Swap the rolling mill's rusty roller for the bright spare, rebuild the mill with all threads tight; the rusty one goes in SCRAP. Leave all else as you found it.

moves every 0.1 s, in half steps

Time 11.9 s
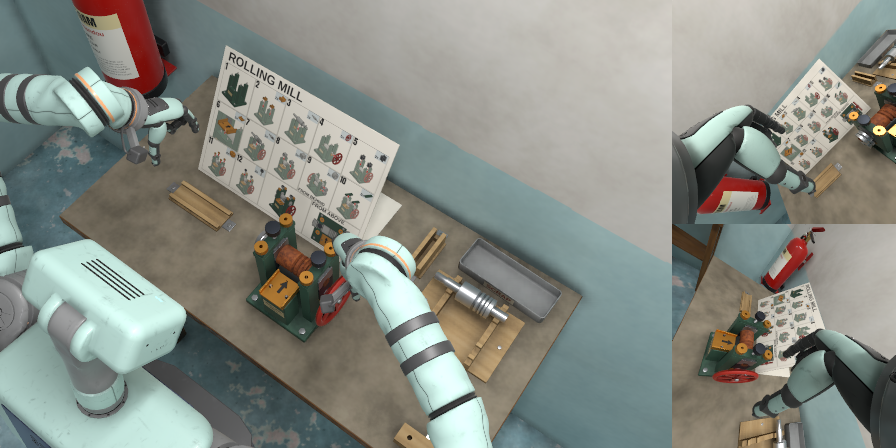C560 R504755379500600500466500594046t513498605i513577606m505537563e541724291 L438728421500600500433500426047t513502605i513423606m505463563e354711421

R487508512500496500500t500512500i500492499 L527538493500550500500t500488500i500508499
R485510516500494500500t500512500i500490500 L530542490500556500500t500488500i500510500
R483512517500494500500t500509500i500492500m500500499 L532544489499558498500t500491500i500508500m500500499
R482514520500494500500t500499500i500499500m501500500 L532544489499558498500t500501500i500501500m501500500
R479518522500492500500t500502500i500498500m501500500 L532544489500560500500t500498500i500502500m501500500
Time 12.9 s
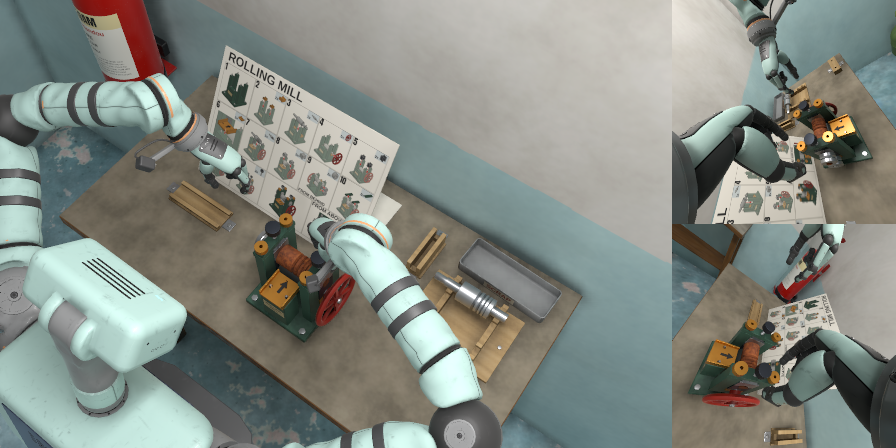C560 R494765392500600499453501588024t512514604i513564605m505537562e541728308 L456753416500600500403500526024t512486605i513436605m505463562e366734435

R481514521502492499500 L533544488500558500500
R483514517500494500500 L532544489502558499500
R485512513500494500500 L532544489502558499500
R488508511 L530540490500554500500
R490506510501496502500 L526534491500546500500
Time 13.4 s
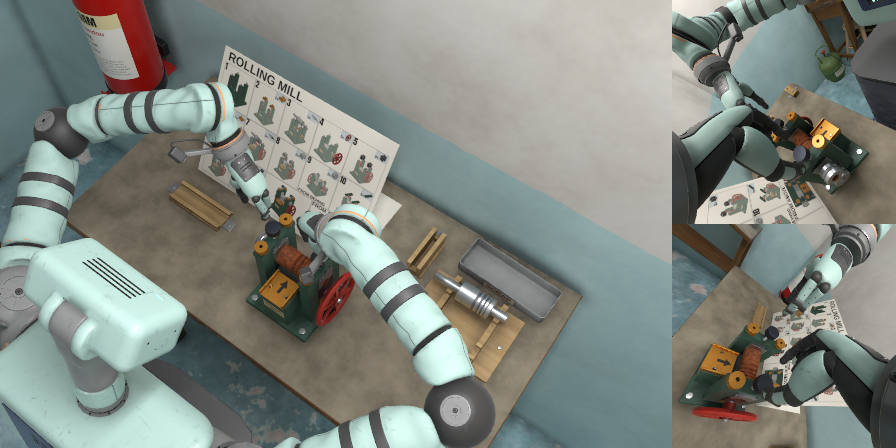C560 R490769397500600499448501585024t512514604i513565605m505537562e540730315 L465766414500600499432500573024t512486605i513435605m505463562e383746438

R492504506 L519524491502534499500
R494502502502498499500 L510514493502522499500
L502504496
R496498498500500500500 L499498498500502500500
R497496500 L499498498
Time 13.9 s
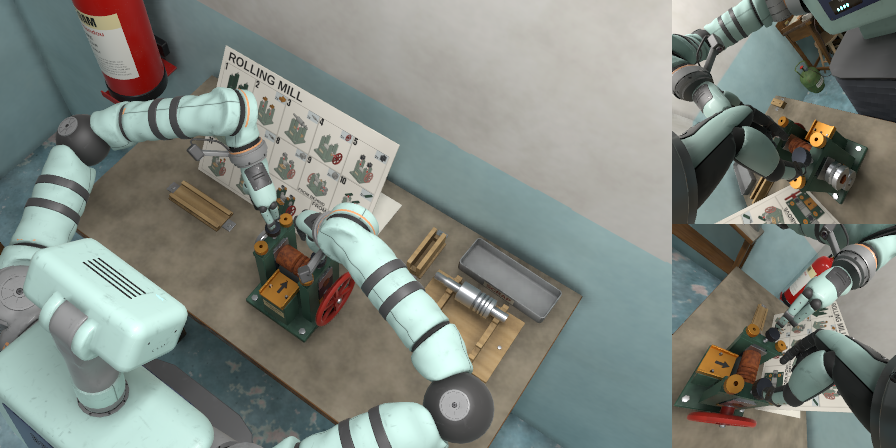C560 R489770398500600500446500584024t512514604i513565605m505537562e540731316 L468770413500600500446501584024t512486605i513435605m505463562e389749438

L499498498
hold
hold
L496494498
hold
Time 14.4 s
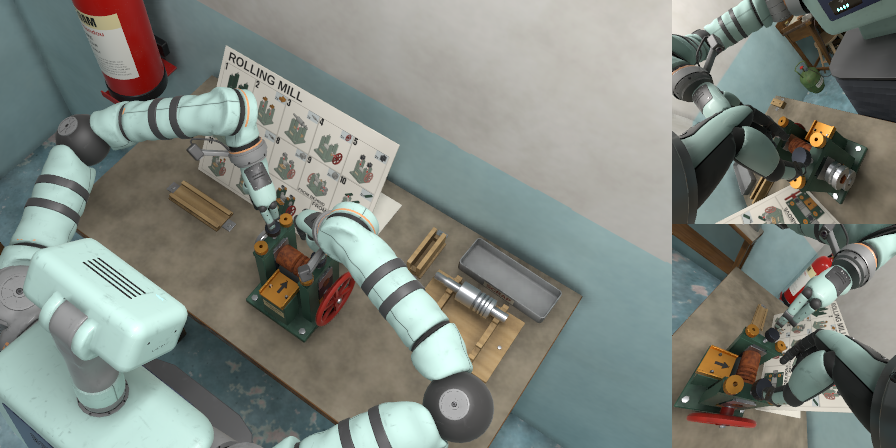C560 R489770398500600500446500584024t512514604i513565605m505537562e540731317 L468770413500600500446500584024t512486605i513435605m505463562e389749438

hold
hold
R508516497t501502500i500499500 L508514497i499501500
R514534495t501507499i500494499m500500499 L515534497
R512540496t501503500i500498500m501500500 L512540496
R506536498t500499500i500501500 L506536498
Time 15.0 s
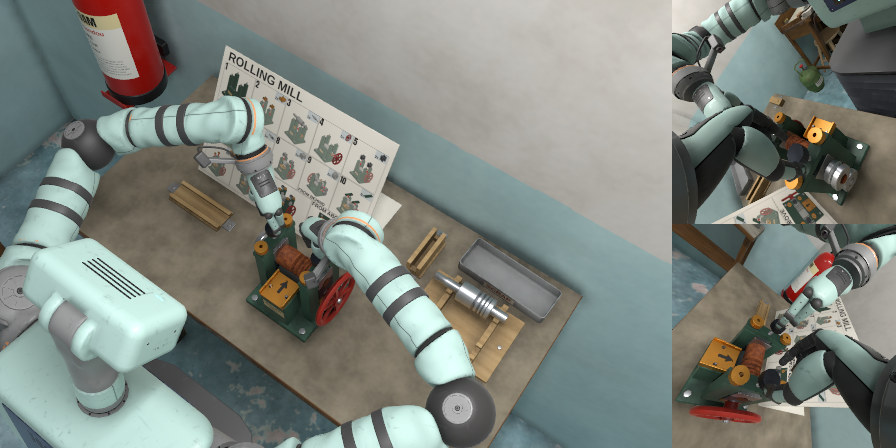C560 R492777398500600500446500584018t513518604i513561605m505537562e542734316 L470776413500600500446500584024t512486605i512436605m505463562e391753438

R499520498m500500501 L499522498
R496504498
hold
L499496498
Rt500503500i500498500 Lt500496499i500503500
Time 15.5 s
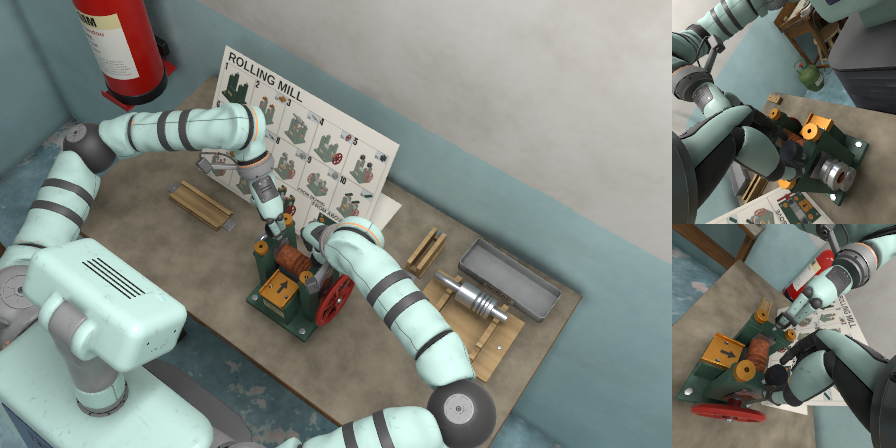C560 R492780398500600500446500584023t513515604i513564605m505537563e542736316 L470780413500600500446500584024t512486605i512436605m505463562e390755438

Rt500505500i500496500 Lt500494499i500505500
Rt500505500 Lt500494500
Rt500504500i500496500 Li500505500
Rt500504500i500496500 Lt500497500i500505500
Rt500499500 Lt500496500i500505500
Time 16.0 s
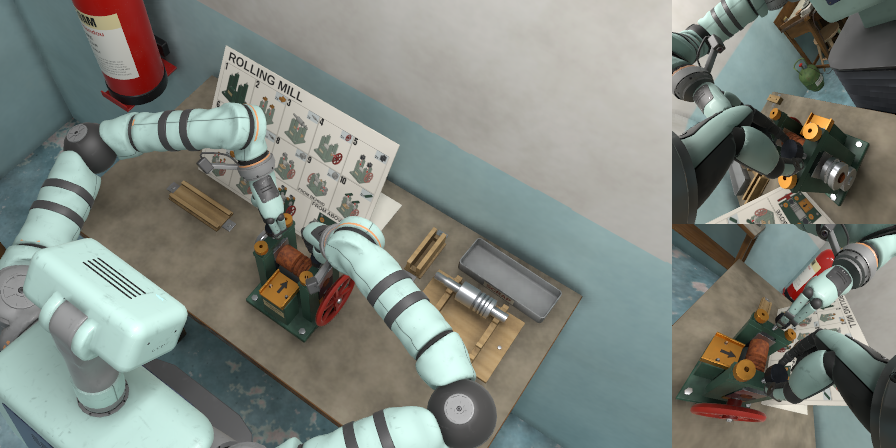C560 R492780398500600500446500584015t513520604i513559605m505537563e542736316 L471780413500600500446500584015t512479605i512441605m505464562e391755438

Ri500497500 Lt500495500i501500500
Ri500496500 Lt501494499i501507499
Rt500507499i500495499 Lt502481494i503520494m500500498
Rt502521494i502483494m500500498 Lt503470487i505532486m501500497
Rt502527491i503478491m500500497 Lt504468484i506534482
Ri503478491 Lt504467484i506535482m500500497
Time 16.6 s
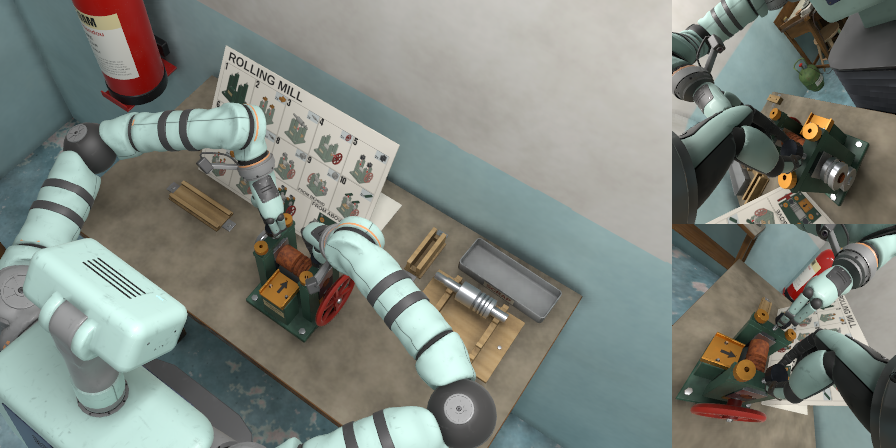C560 R492780398500600500446500584012t513522604i513555605m505537561e542736316 L471780413500600500446500584010t513476604i513443605m506464560e390755438

R499496498500496500500t503526491i504477491m500500497 L499498498500496500500
R500498500500472500500t503527490i504475490 L499498498500472500500m500500497
R500498500500446500500t503528489i504474489m500500497 L499498498500446500500i506534483
R496498498500436500500t501530488i503473487 L500498500500436500500
R496498498500432500500t500532485i502469484m500500497 L498498501500434500500t508466484m500500498
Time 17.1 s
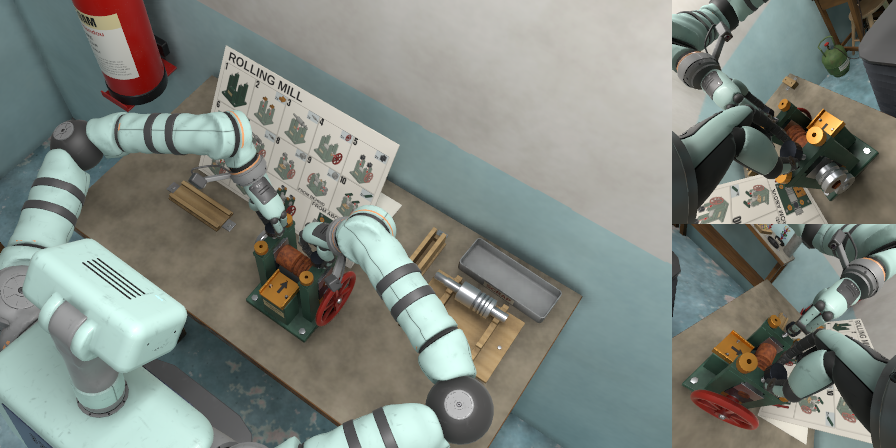C560 R492780398500600500422500562011t516522604i515555605m505537557e542741320 L470780412500600500422500562010t508476604i515445605m506463556e384753439

R498498497500432500500t500533485 L500498503500432500500
R497498500500436500500m500500498 L501496504502436499500t512466484m500500498
R497498500500460500500m500500498 L501496504502460499500
Lt513466483m500499498
L498498504500496500500
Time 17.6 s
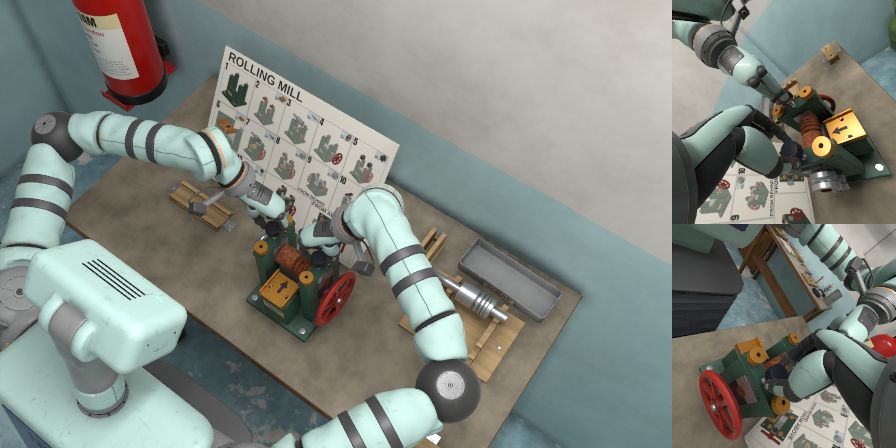C560 R492780398500600500403500523010t515523604i513555605m505537554e540746327 L471780412500600500403500524010t511477604i514445605m505463554e379748439

Rm500501499
hold
R497498500500500500500t500526490i504475489 Lt503473489i504526489
Rt500509498i501491498 Lt500491498i501510498
R497498500500498500500t500499500i500501500m500499501 L497498500500498500500t499501500i501500500
